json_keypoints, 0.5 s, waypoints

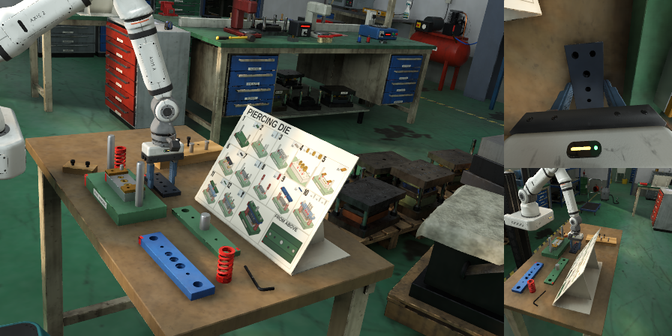R 530 -81 14, 0 0 -100, -99 -10 0, 56. Base. Camera 40 -1427 652, 47 80 -37, 88 -46 11
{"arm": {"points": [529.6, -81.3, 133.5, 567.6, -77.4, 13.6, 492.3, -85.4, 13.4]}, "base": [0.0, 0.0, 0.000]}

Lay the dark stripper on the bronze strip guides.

{"arm": {"points": [529.4, -81.3, 145.5, 562.6, -78.0, 25.7, 497.3, -84.8, 25.4]}, "base": [-0.5, -0.1, 0.001]}
